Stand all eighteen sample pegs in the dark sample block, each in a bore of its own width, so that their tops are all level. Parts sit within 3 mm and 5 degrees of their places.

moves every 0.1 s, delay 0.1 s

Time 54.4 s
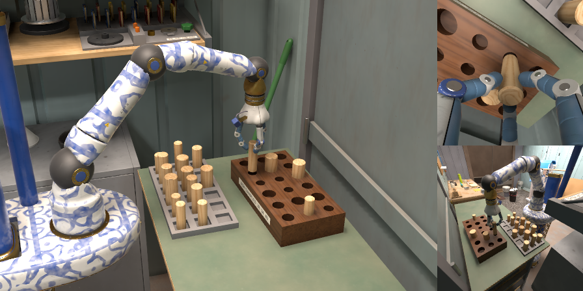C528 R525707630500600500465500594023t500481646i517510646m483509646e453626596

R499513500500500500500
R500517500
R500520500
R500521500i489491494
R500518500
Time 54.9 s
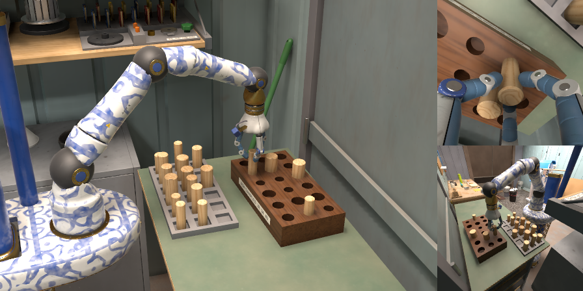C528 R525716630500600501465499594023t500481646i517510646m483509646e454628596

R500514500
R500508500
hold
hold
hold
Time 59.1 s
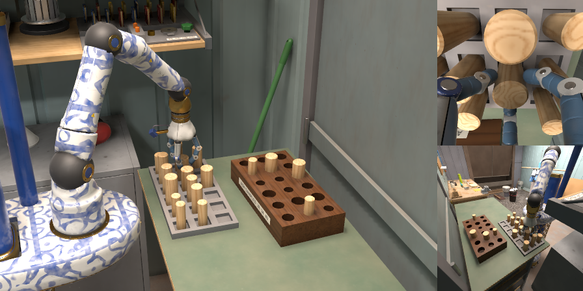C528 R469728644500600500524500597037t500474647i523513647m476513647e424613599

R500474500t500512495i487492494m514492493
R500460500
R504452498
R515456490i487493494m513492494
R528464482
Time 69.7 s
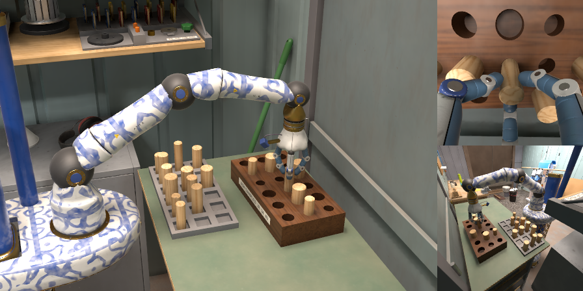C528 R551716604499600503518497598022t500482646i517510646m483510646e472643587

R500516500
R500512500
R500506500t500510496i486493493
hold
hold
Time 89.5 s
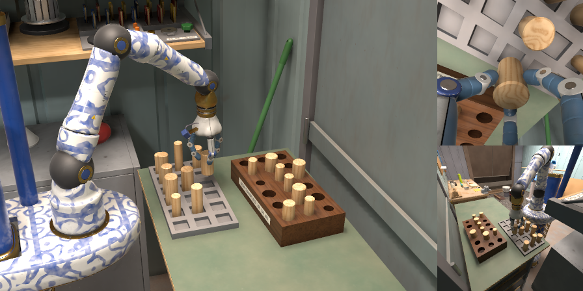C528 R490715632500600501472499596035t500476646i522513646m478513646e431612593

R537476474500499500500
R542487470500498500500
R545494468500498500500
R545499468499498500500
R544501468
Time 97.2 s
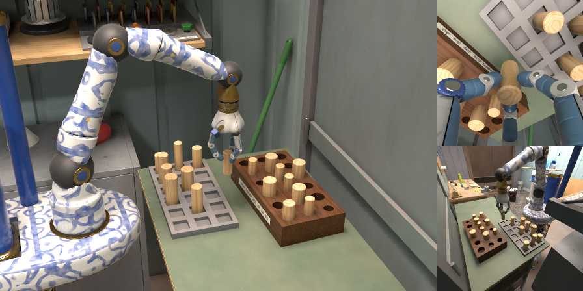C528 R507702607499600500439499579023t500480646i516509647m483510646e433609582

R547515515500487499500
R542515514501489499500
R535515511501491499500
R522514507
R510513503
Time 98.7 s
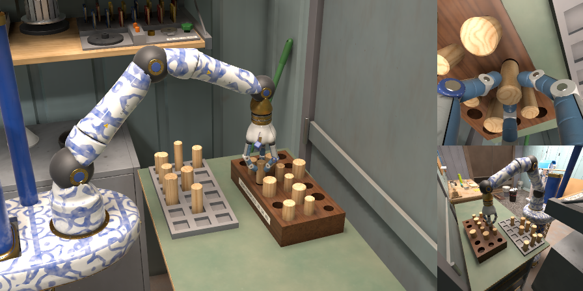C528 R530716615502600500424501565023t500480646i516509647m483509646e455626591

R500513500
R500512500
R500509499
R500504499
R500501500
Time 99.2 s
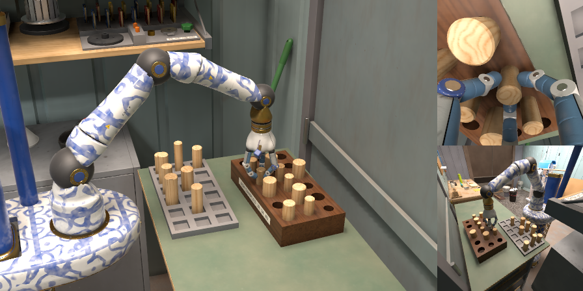C528 R530722614502600500424501565022t500480646i516509646m483509646e457627592

hold
Rm511491494
Rt500508497i490494495m509493496
R500501500500501500500t500503499i497498499m503498499
R500501500500502500500t500499500i501500500m500501500
R500500500t500499500i501501500m499501500
R500497500t500498500i501501500m499501500
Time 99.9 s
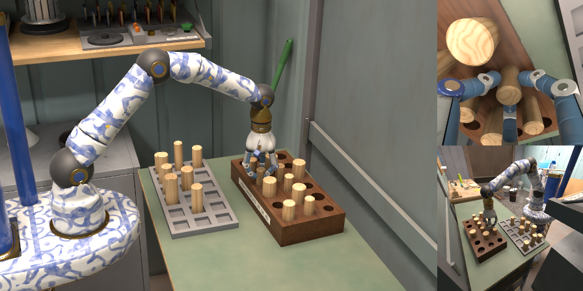C528 R530722614502600500425501566024t500479646i517509647m482510647e457627592

R500487500t500498500i502501500m498501500
R499475500t500496500i505503500m496502500
R495463500m496502500e488489498
R488458501t500499500i503502500m498501500e482484498
R471469504500501501500t500496500i504503500m496503500
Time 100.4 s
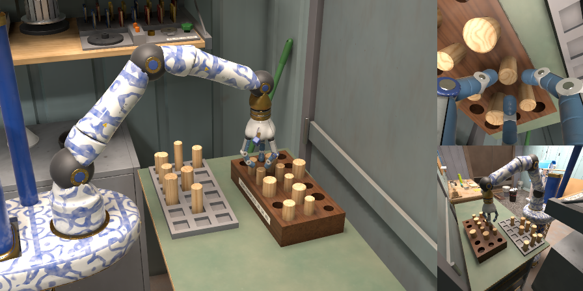C528 R529709615502600500425502566035t500474647i522512647m478512647e453624591

R455484506
R448496507
R446503507499501501500
R447506507
R447508508500501502500
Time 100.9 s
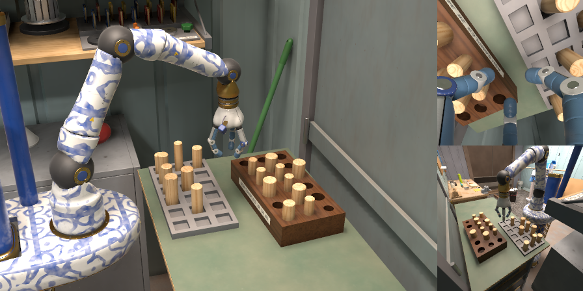C528 R503704618502600500426502567043t500471647i525515647m475515647e435611586

R447510507
R447511507
R447511507500501501500
R448510507
R454510506
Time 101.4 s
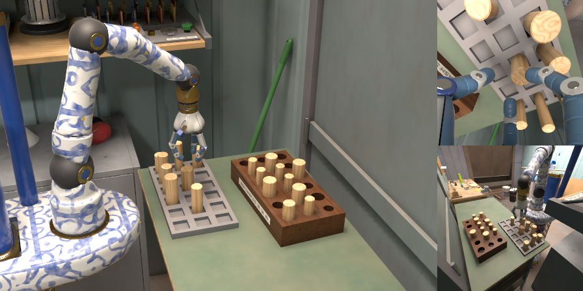C528 R474710622501600501427501569043t500470647i525515647m474515647e420604579

R461509506
R472509504
R483508502500501501500
R493505501
R498502501500500501500
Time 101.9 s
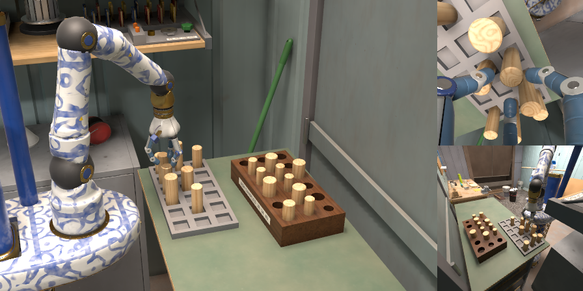C528 R458714624501600500428500570043t500470647i525515647m474515647e414602575

R500500500
hold
hold
hold
R500510500
R501519501t500503500i497498500m503498500
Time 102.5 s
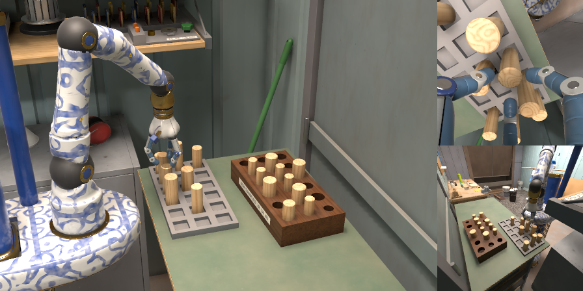C528 R458714624500600500428500569043t500470647i525515647m474515647e414602575

R501521501t500505500i495497500m505497500
R500519500t500505500
R500511500t500505500i495497500m505497500
Rt500505500i495497500m505497500
Rt500499500i499499500m502499500
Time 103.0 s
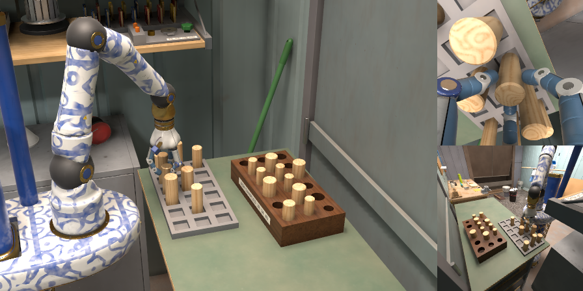C528 R458724624500600500428500569032t500476647i521512647m479512647e418604581

Rt500504498i494496497m505497497
R500498500t500508496i489494494m510494494
R500488499t500512495i485492492m514492493
R500476499
R501463500t500507497i491495496m509496496
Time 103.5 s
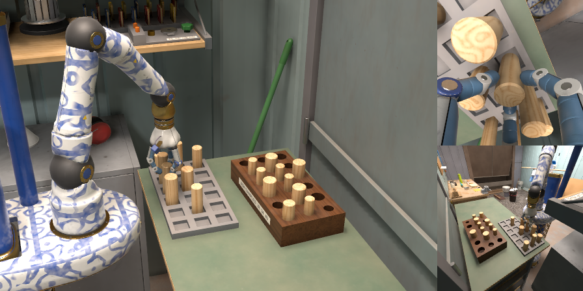C528 R458722624500600500428500569029t500477646i519511646m481511646e417604580

R504455499t500508497i490494496m510495496
R515456493t500509497i489493495m511494495
R528463486499499500500t500510496i487492493m512493494
R538473482i486492493m513493494
R543481480
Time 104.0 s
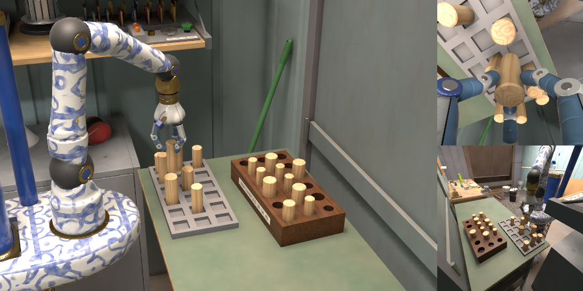C528 R464700621500600501427500569029t500477646i519511646m481511646e411601570

R545487478500499501500
R547490477
R547492477499499499500
R546494477499499499500e522508515
R546495478500499499500
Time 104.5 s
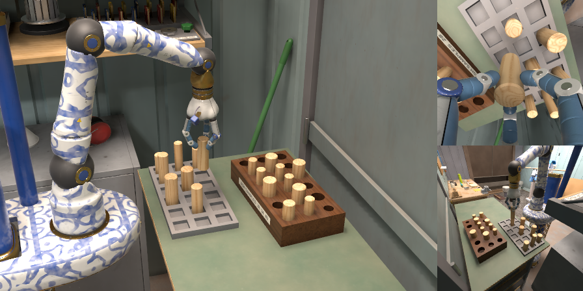C528 R489693609499600500426499568029t500477646i519511646m481511646e421603574

R547495478500499499500
R547495477500499499500
R547497477500499499500
R547500477500499499500
R547503478500499499500
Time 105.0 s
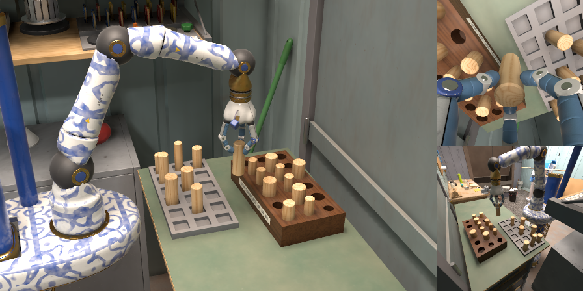C528 R515690597499600500425499566029t500477646i519511646m481511646e438610581

R546509478500499499500
R542517479500499499500
R532525485
R520530491
R509525496
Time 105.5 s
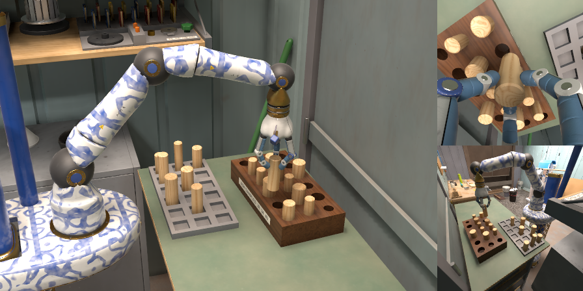C528 R539698585499600500423499564029t500477646i519511646m481511646e458624580

R503518499500500499500
R500509500
hold
hold
R500500500
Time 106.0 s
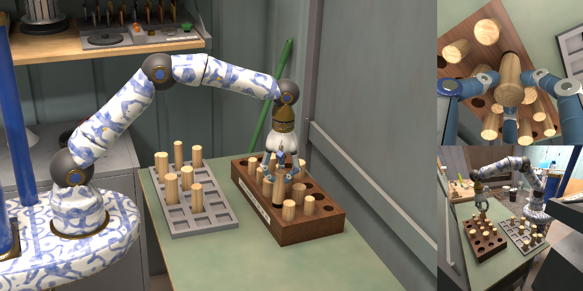C528 R541706584500600500423500564029t500477646i519511646m481511646e461627580

hold
R499502500500500499500
R499505501499500498500
R499508501
R500510500e501502505
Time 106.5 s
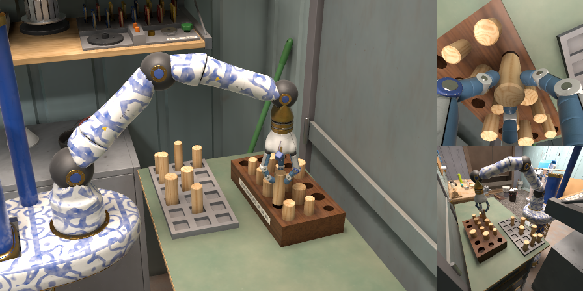C528 R541707584501600500423501564029t500477646i519511646m481511646e461626581

R500513500
R500517500
R500520500
R500521500
R500519500
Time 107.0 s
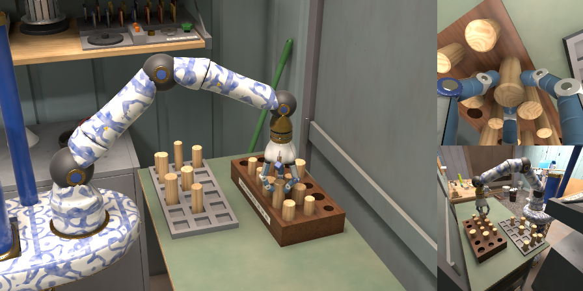C528 R541716584501600499423502564029t500477646i519511646m481511646e462628582

R500513500
R500507500
hold
hold
R500500500500501500500t500508497i490494496m509495496
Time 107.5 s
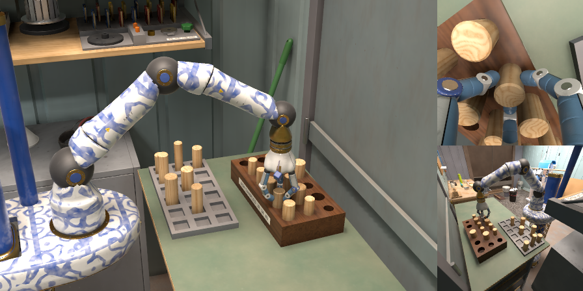C528 R541722584502600499423502564028t500477646i519511646m481511646e464630583

Rt500503499i497498499m503498499
R500500500500501500500t500499500i501500500m499500500
R500497500t500499500i501501500m499501500
R500488500t500498500i501501500m499501500
R499476500t500498500i501501500m498501500
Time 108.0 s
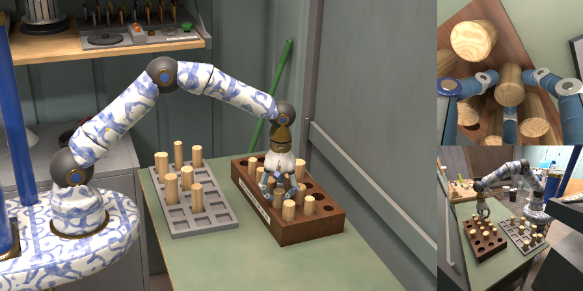C528 R541722584502600499424502565032t500476646i521512647m479512646e464630583

R497463501t500496500i503502500m497502500
R492457505501500499500t500498500i502501500m498501500
R478468514502501498500t500495500i506503500m495503500e472476503
R463483523502501497500m495503500e461472505
R456495528503501496500t500496500e457472502
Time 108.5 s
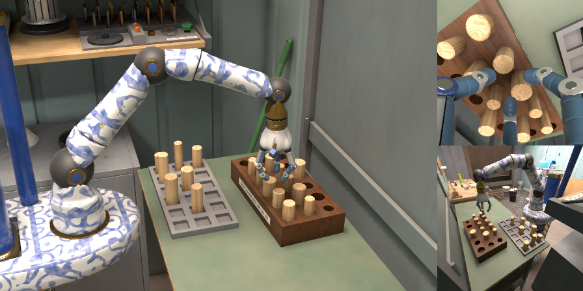C528 R536704587504600501425502566040t500471646i524514647m476514646e455621582

R455502528503500495500
R456507528503500496500
R456509528504501496500
R457510528504501496500
R457510527503501496500
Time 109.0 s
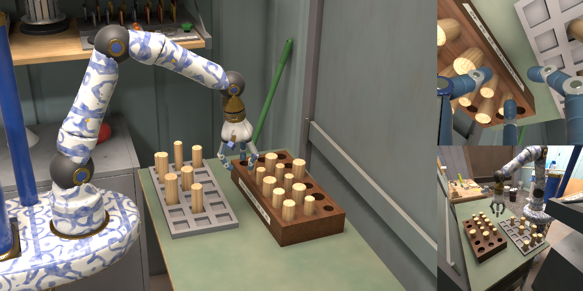C528 R512706603513599507426505567049t500467646i528516647m472516646e432608581

R456511528503501496500
R456511528503500496500
R457511527503500496500
R458512527503501496500
R462511525503501496500
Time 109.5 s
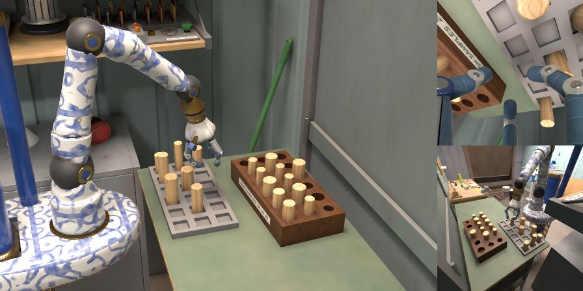C528 R488712618522597512428508569049t500467646i528516647m472516646e418603576

R468510521503501496500
R477509514
R487508508501500500500
R495505503
hold
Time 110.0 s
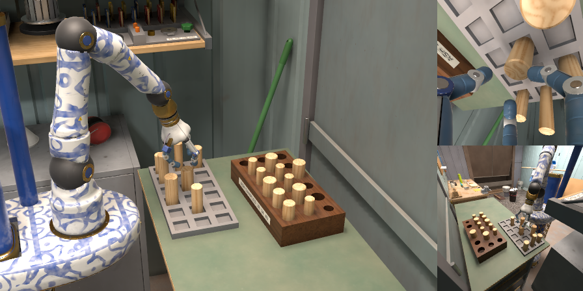C528 R473717628528595515429510570049t500467646i528516647m472516646e413602576

hold
hold
R500507500
R499515499
R500521499
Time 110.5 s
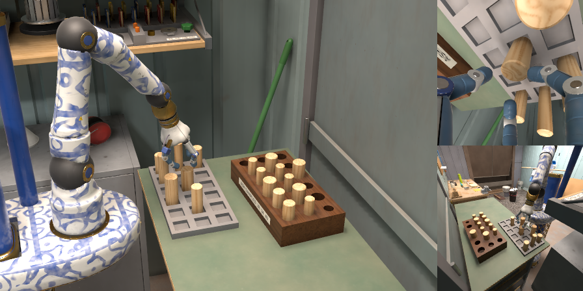C528 R473719628528595516429509570049t500467646i528516647m472516646e414603577

R500524500t500502500i497499500m502499500
R500521500t500505500i495498500m504498500
R500515500i495497500
R500508500t500505500i495497500m504498500
Rt500505500i495497500m504498500
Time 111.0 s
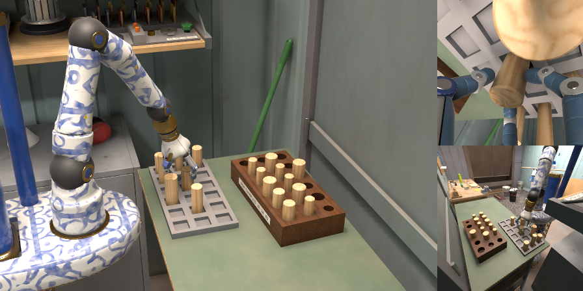C528 R473730628528595515429509570041t500472646i524514647m475515646e418606585

R500500500t500499500i500500499m501499500
Rt500504498i494497497m505497498
R500498500t500508497i489493495m510494496
R500487500i490494496
R501474500
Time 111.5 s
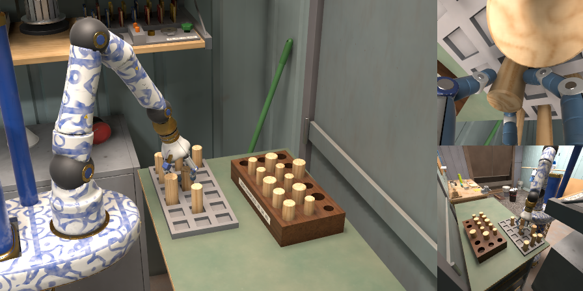C528 R473730628528595515429509570037t500473646i522513646m477513646e418606585

R502461500
R506453502t500508497i489493496m510494496
R521459507499499501500t500510496i488493495m511493495
R537471513t500511496i487492494m513493494
R548485518499499501500e519508528
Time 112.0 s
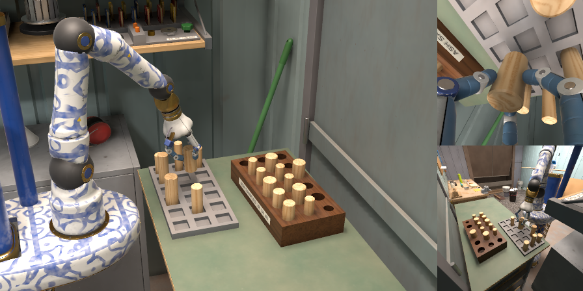C528 R477710629527595516429509569036t500474646i522513646m477513646e413602574

R552493518499499501500m512493495e525513535
R552496518499499501500
R552497517500499501500
R553498518500499501500
R553498518500499500500
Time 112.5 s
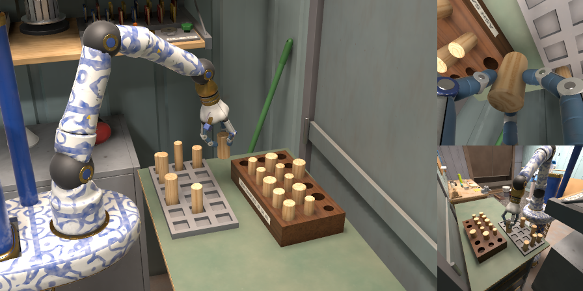C528 R504706639523596514427508568035t500474646i522513646m478513646e428610590

R553498518500498500500
R553497517500498500500
R553499518500499500500
R552501518500499500500
R547506516500499500500
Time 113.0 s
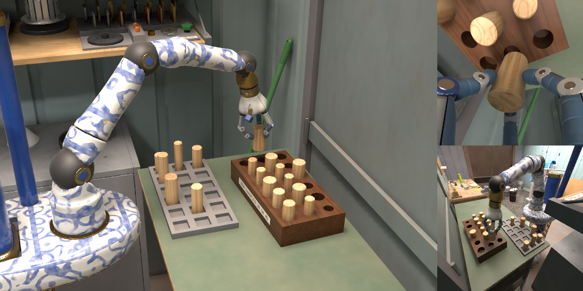C528 R533704649520597513425507565035t500474646i522513646m478513646e450628602

R539512513500500500500
R524516508i487492494m511492495
R510517503501500499500
R502509501
hold
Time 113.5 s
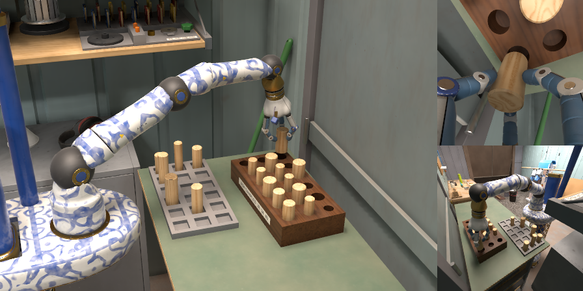C528 R549711655519597512424507565035t500474646i522512646m478513646e467653605

hold
hold
R499504500501500499500
R498509500
R498511500501500499500
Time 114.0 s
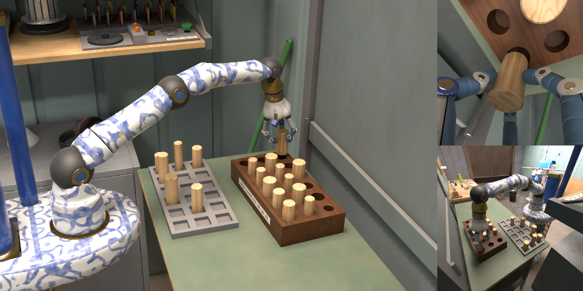C528 R549713655520597514424507565035t500474646i522512646m478513646e466651605

R499511500
R499513500
R500517500
R500517500e499504506
R500512500e499503505
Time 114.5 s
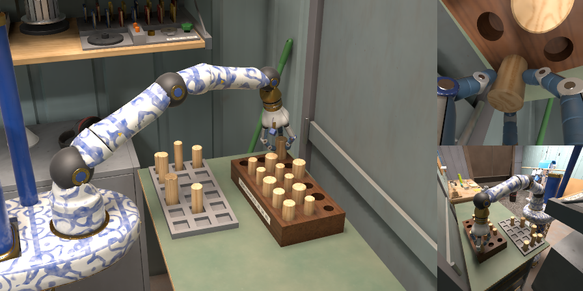C528 R549720655521597514424507565035t500474646i522512646m478513646e466650606

R500506500
hold
hold
R500500501500501500500t500508497i490493496m508494496
R500500501500502500500t500503499i497498499m503498499
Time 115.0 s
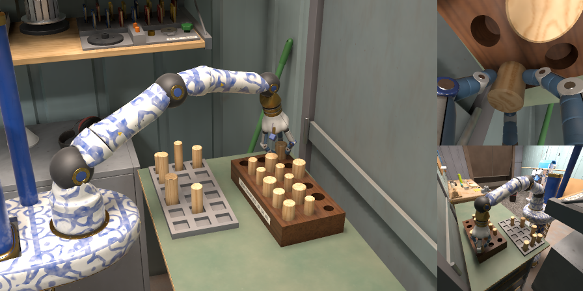C528 R549723655521597514424507565035t500474646i522512646m478513646e465651607

Rt500499500i500501500m499500500
R500497500t500499500i501501500m499501500
R500488500t500499500i501501500m498501500
R500477500t500498500i502501500m498501500
R496464499t500496500i503502500m497502500
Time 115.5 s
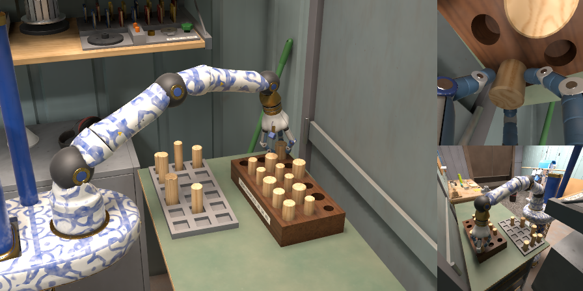C528 R549721656521597514425507566040t500472646i524514647m476514646e465650607

R490457499t500501500i499500500m501500500
R476461500499500502500t500502500i500500499m501500500
R463471500498501503500t500502500i499500500m500499500
R454482500498501503500i501500500
R450491500498501504500t500499500
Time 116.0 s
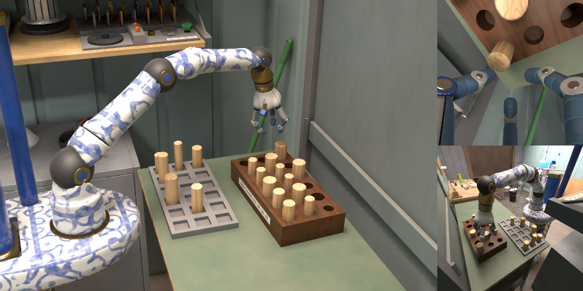C528 R539702656520597513425506566041t500471646i525514646m476515646e457637605

R449498499497501504500
R449503499497500504500
R449506500498500504500e469480497
R449508500497501504500m500501501e471483498
R449508500497501505500e475485495
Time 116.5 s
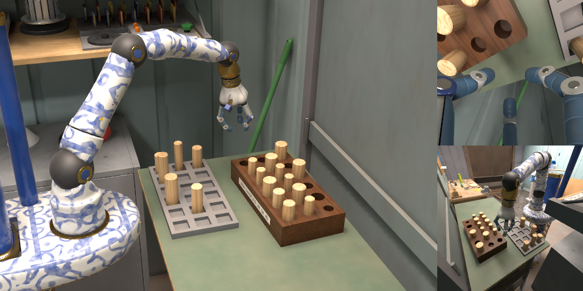C528 R511701655515598510426504567042t500470646i526514646m475514646e438620602

R450508500497501505500
R450509500497501504500
R450509500498500504500
R449508500498500504500
R450508500497501504500
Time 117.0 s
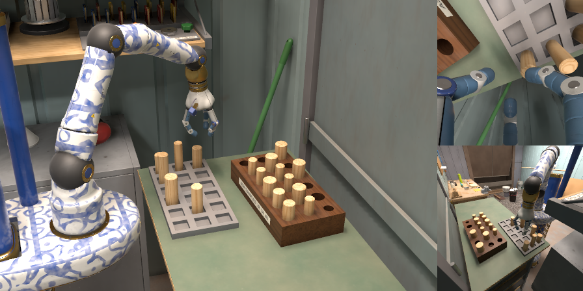C528 R483706655508600505427502568043t500470646i526514646m475515647e425612598

R450509500497501504500
R452509500498501504500
R457509500498501504500
R463509500498500503500
R476510500
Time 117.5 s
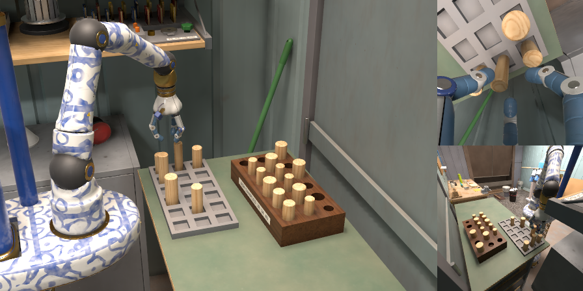C528 R456711655502600501428500569043t500470646i526514646m475515647e416608594

R487509499e495501504
R494506500500500501500
hold
hold
hold
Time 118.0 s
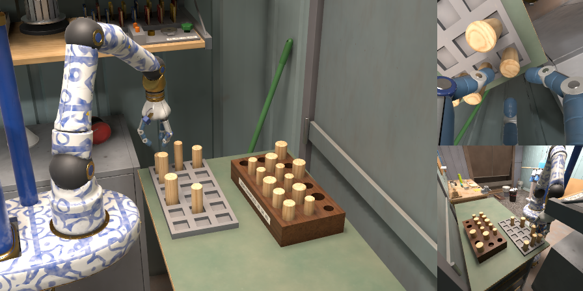C528 R449715655500600500428500569043t500470646i526514646m475515647e413608595

R501509500
R501519501
R501526501
R500529500t500502500i498499500m503498500
R500526500t500505500i496498500m505497500
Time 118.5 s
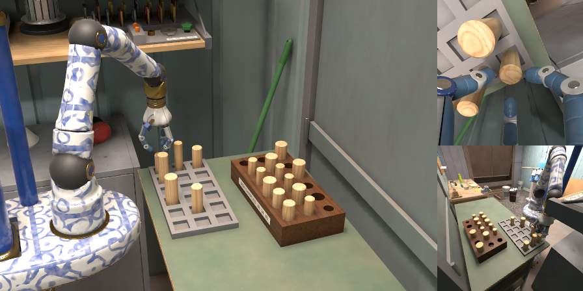C528 R449722655500600500428500569043t500470646i526514646m475515647e415610599

R500520500i496498500m505497500
R500511499t500505500i496498500m505497500
R500503499t500505500i496498500m505497499
Rt500505500i499499500m505497499
Rt500502499i497498499m504497498
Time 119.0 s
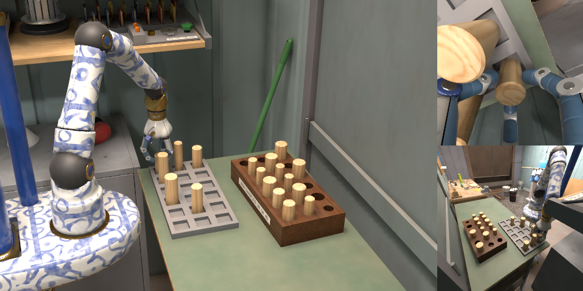C528 R449731655500600500428500569031t500477647i521512647m480512647e417613603

R500498500t500505497i491495496m509494496
R500489500t500509495i486492493m514492493
R500477500t500511495i486492493m514492493
R500464500t500510496
R501455500i487493494
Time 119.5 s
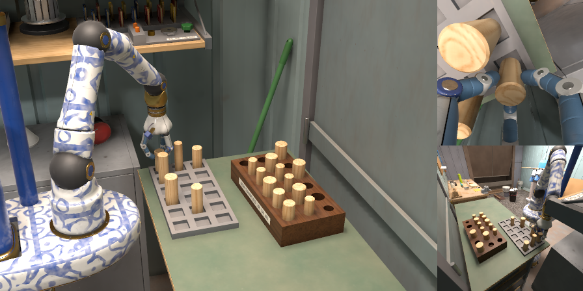C528 R449726655500600500428500569029t500478646i520511646m482511646e416611601

R503451499
R508451499
R521459499
R535470498500499501500
R546483498e513506512
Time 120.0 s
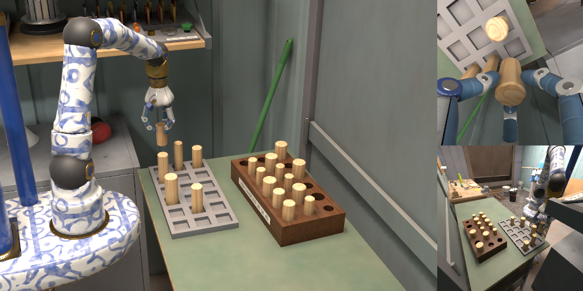C528 R453701655500600501428500569028t500478646i520511646m482511646e414606590

R550493497499499500500
R550500497
R551504497500499500500
R550507497
R550509497501499499500
